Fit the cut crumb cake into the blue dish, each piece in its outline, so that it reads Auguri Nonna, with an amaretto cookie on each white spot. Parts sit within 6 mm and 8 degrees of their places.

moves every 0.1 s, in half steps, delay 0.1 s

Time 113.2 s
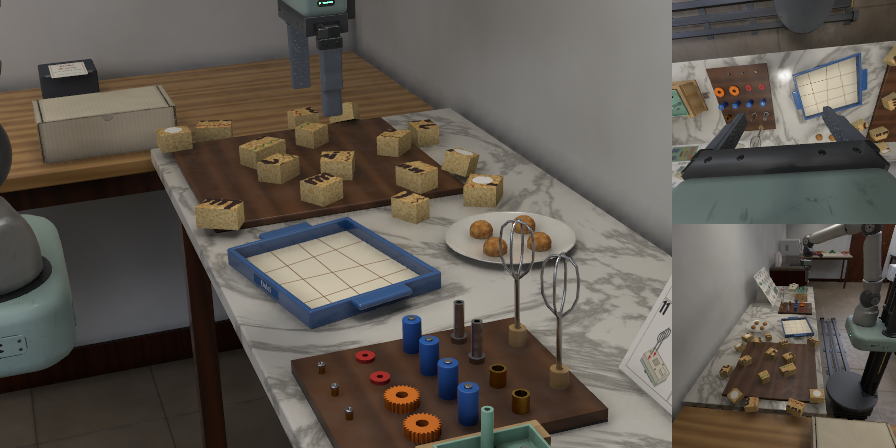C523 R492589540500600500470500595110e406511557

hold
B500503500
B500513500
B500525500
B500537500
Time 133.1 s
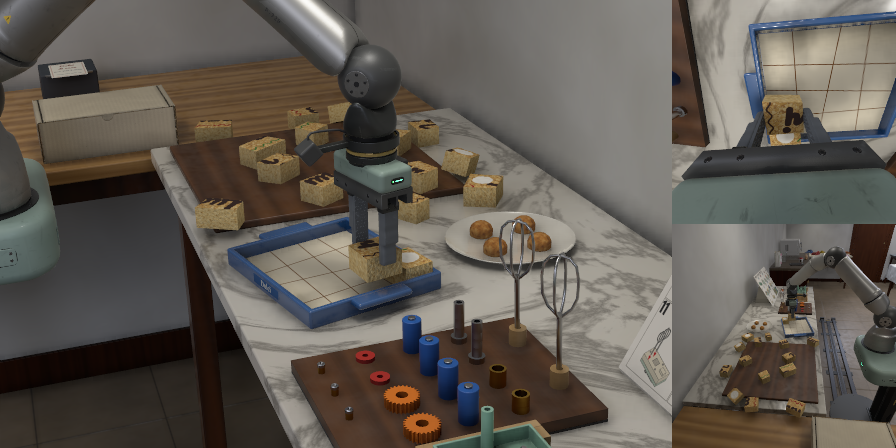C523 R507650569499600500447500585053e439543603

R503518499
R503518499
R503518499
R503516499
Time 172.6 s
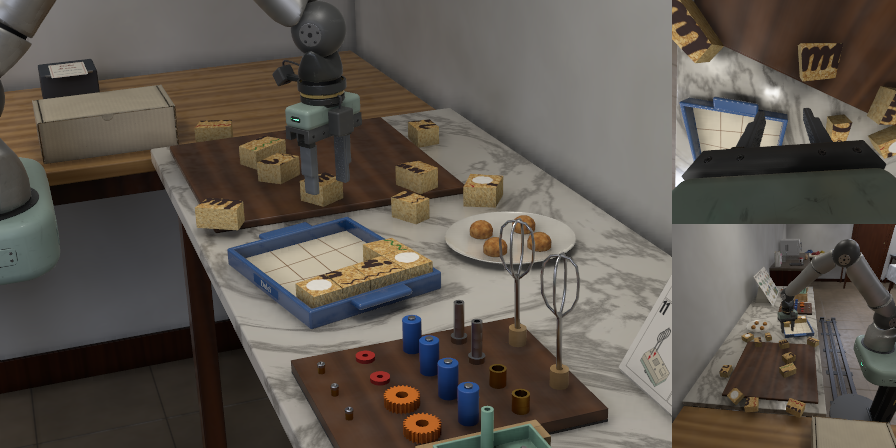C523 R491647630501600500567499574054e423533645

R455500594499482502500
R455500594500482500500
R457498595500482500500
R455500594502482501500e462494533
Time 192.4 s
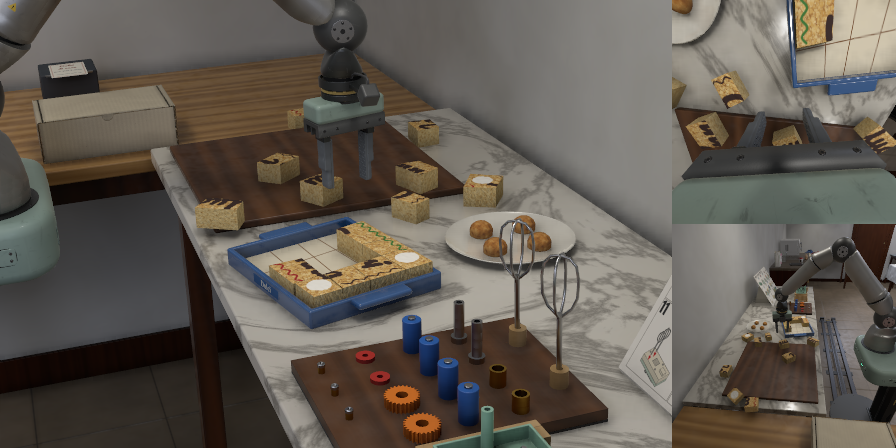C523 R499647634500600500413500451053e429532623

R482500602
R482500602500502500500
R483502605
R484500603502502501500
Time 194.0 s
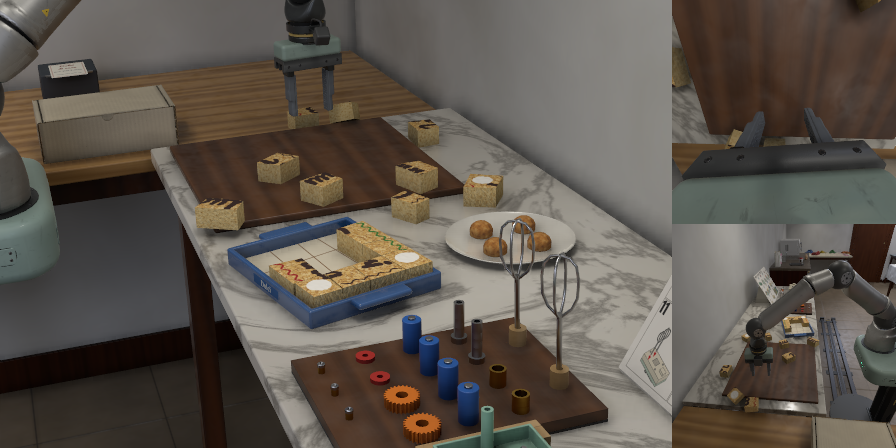C523 R483647725501600500409500459057e424548668

R483504600502502501500
R483508596500502500500
R486512580
R491514556
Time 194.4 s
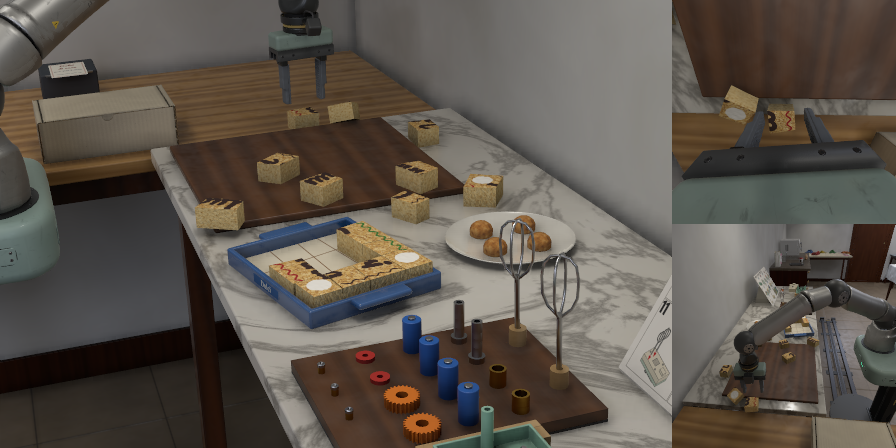C523 R480648747500600500408500460057e423562680

R496510527
hold
hold
hold
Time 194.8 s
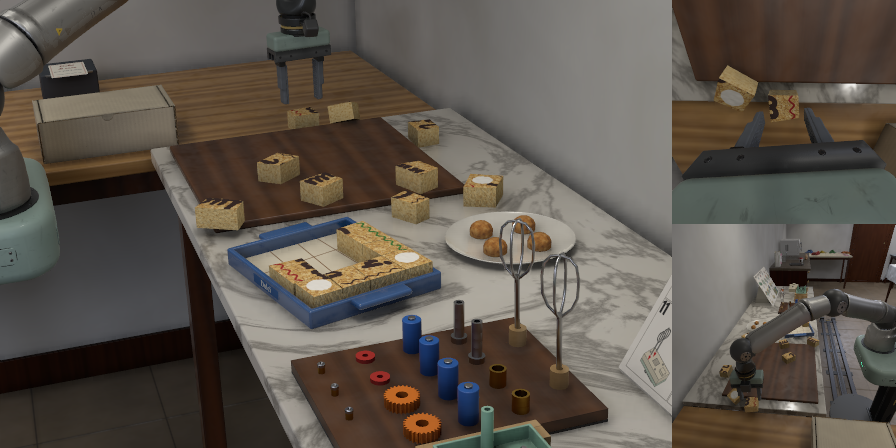C523 R479650752500600500408500460057e423569685

hold
R501520498500504500500
R501538498
R501540498500502500500
R500528500500502500500
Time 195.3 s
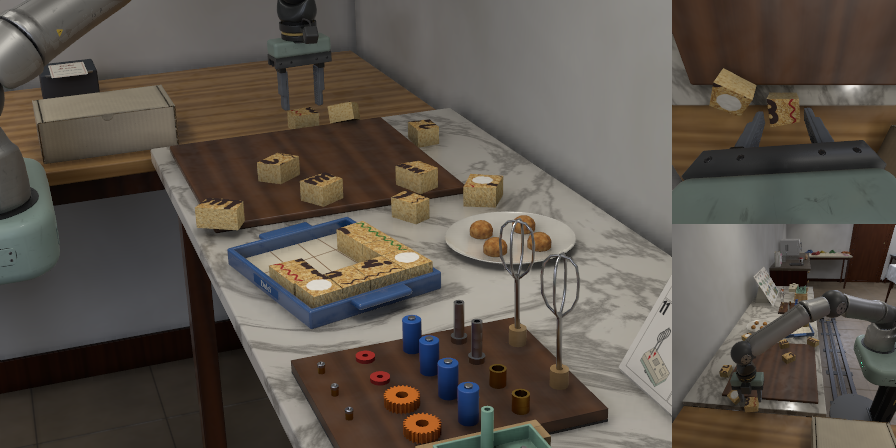C523 R479654752500600500408500462057e424571685

R500516500
hold
hold
R500498500500500500490
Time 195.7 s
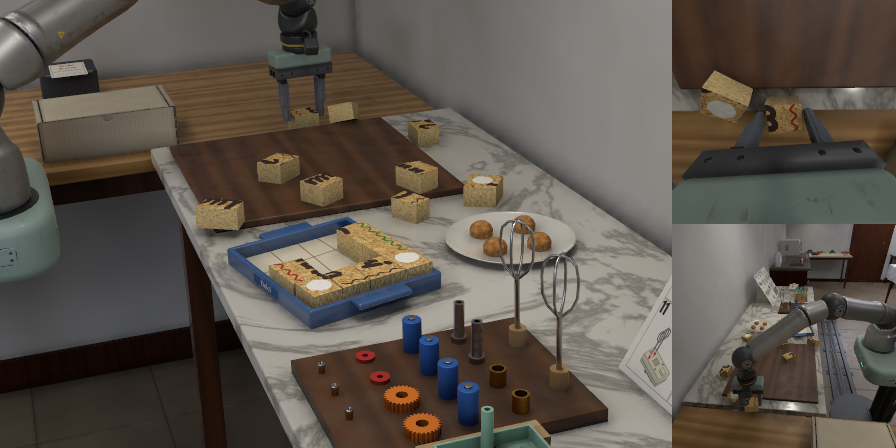C523 R479658752500600500407500462057e424572685

hold
R500500500
hold
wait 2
R501474498
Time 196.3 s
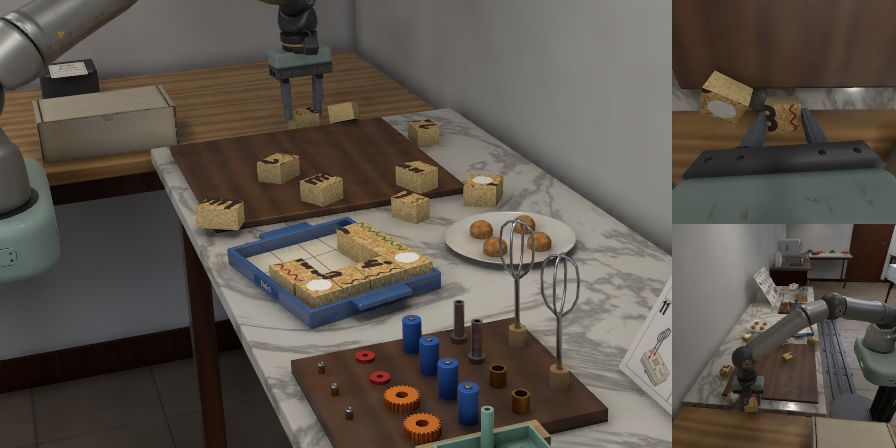C523 R479658752500600500407500462048e424572685

R499446493
R499432466e484436477
R500438436500498500500
R500454411
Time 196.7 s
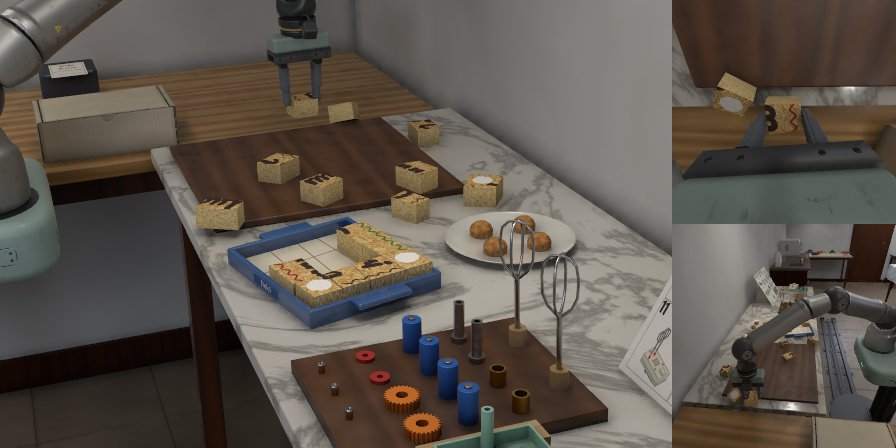C523 R479649749500600500407500462048e422565683

R498476399500498500500
R497490394499498502500
R497496394499498502500
R498500393500498500500
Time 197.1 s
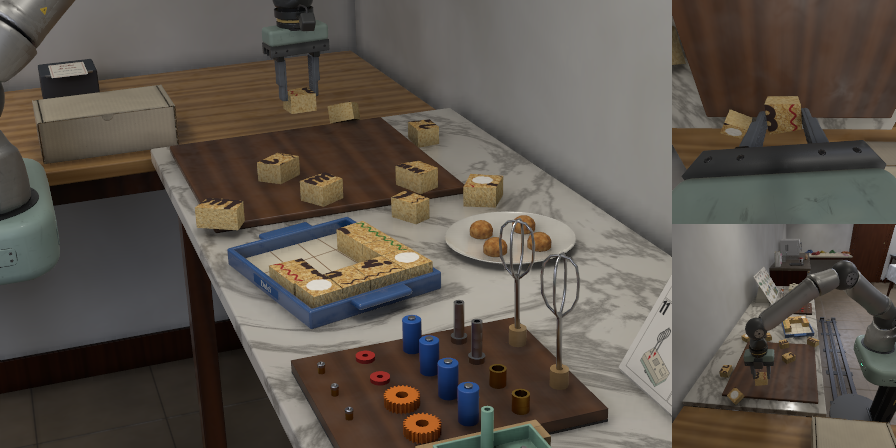C523 R479642727500600500408500461048e420546670

R498498393500496500500
R498498393
R497500394
R497500394497498501500
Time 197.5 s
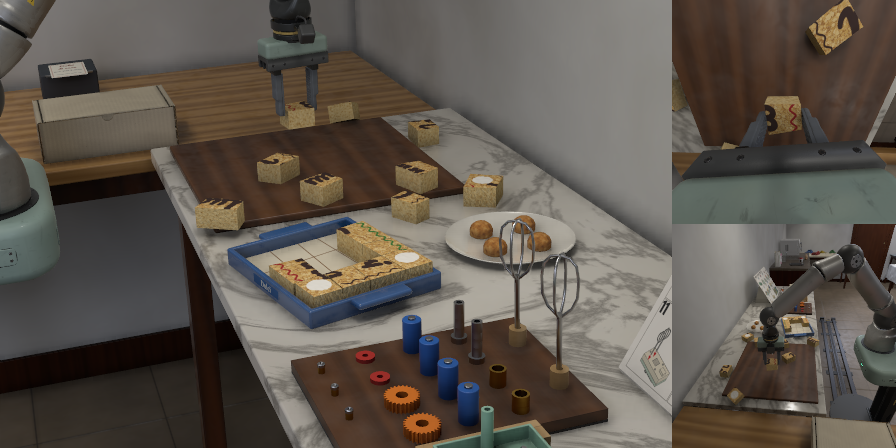C523 R478642704500600501409501459048e418535656

R498500393e487470454
R497500394500498500500e484472455
R497498394
R498498393500498500500
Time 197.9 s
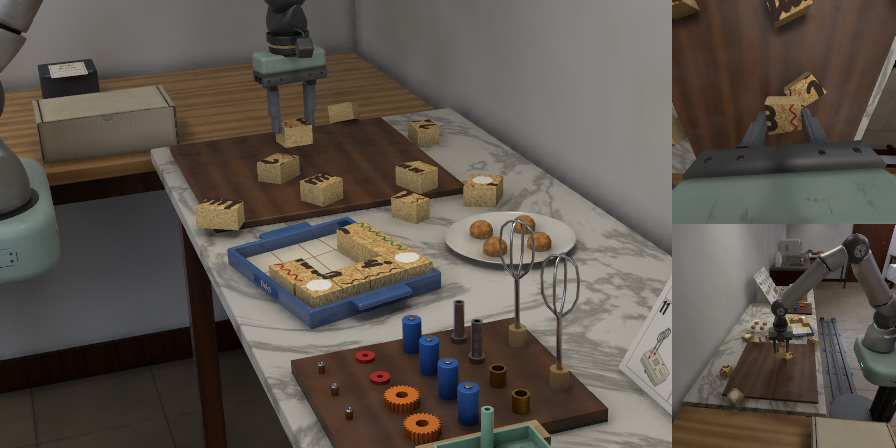C523 R478642680500600500409500458048e415528645

R498500393
R498500393500498500500
R497500394
R497500394497498501500
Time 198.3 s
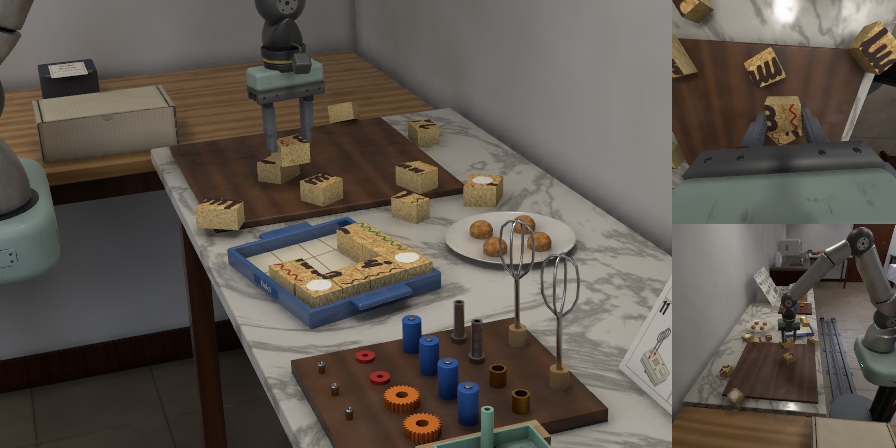C523 R477642659500600501410501457048e413523634

R498500393497496501500
R498500393
R496498392500498500500
R497498394
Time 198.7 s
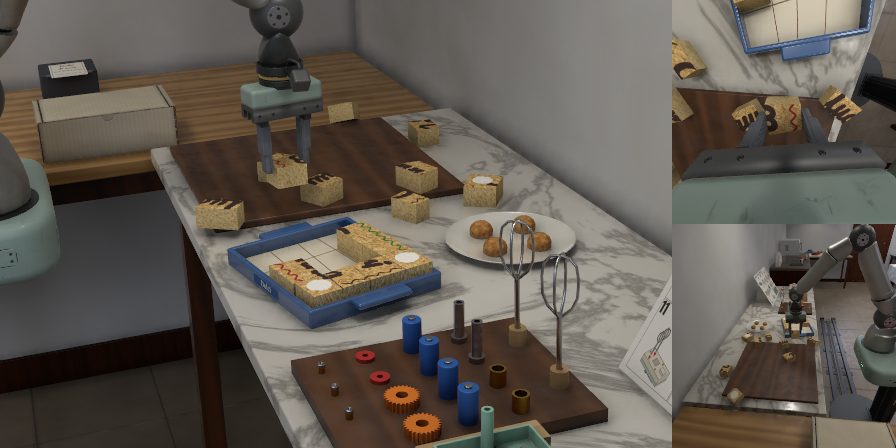C523 R477642635500600500411500454048e412521624

R497500394500498500500
R499502395500498500500
R497500394500498500500e505502467
R498502393500498500500
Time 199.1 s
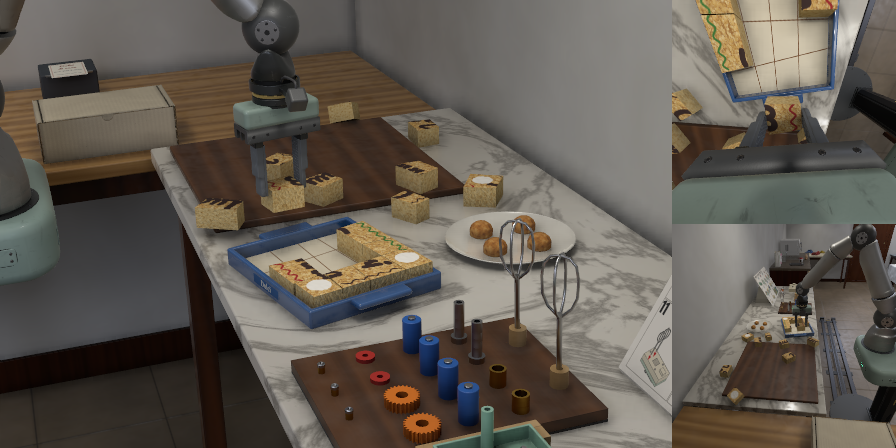C523 R476642609500600500412500453048e412520615

R498506397
R498512417
R498514444
R500510471
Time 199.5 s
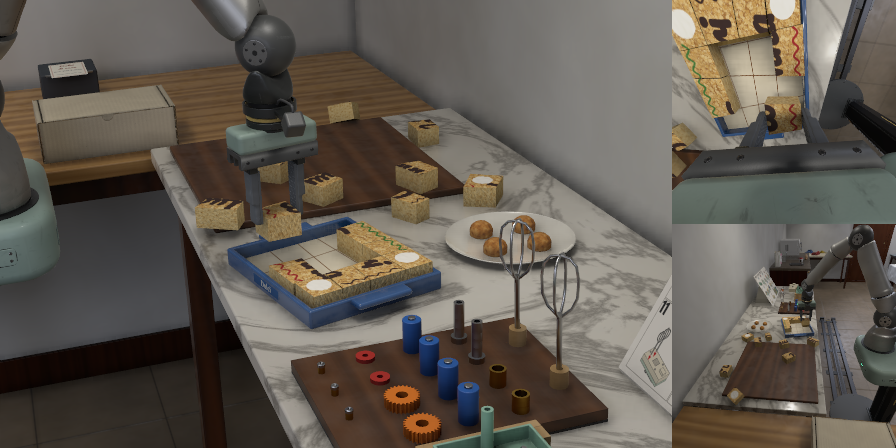C523 R476643587500600501412500452048e414522607

hold
hold
hold
R499506497500498500500
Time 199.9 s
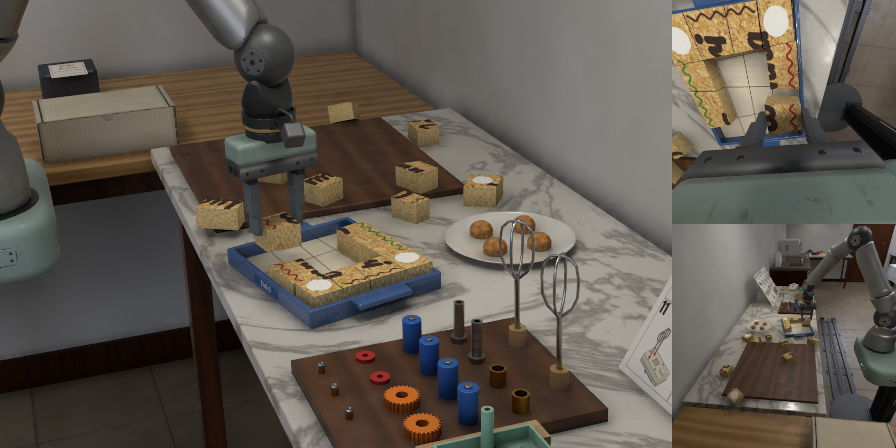C523 R476645583500600500412500452048e415523605

R500514496
R499520497
R500522500
R500520500
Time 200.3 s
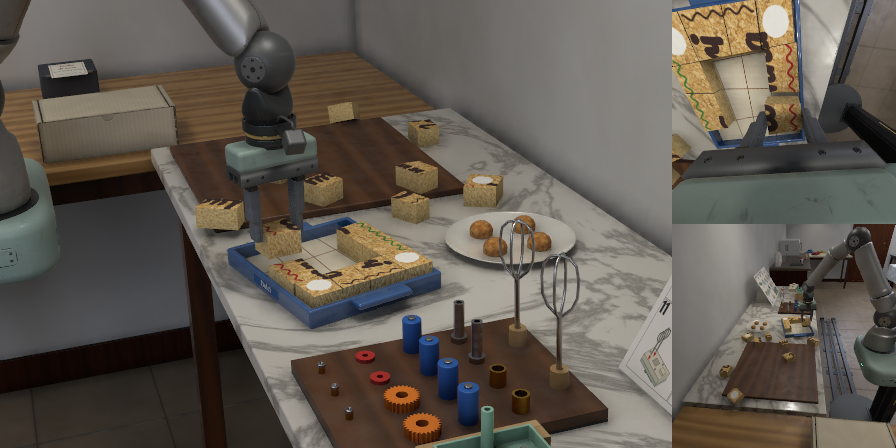C523 R476647583500600500413500451048e417524604

R501518498
R501520498
R499520497
R499518497
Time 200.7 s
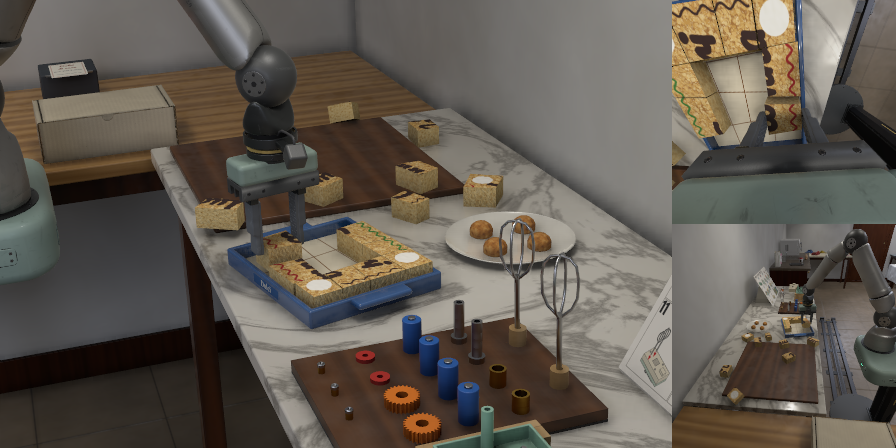C523 R476652582500600500413500452048e419526603

R499516497
R501514498
R498508499
hold
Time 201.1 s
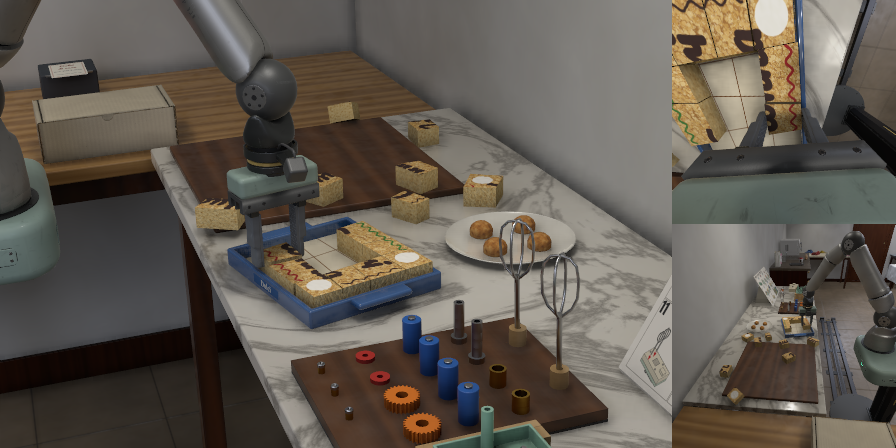C523 R476656582500600500413500451048e422528602

R500502500
hold
R500500500500500500508
hold
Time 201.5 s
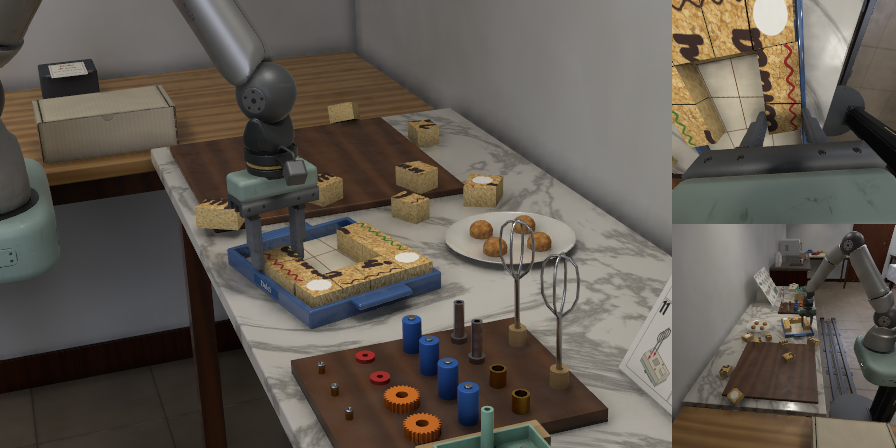C523 R476656582500600500413500451048e422528602

hold
hold
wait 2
R503474504
R508452515500502500500
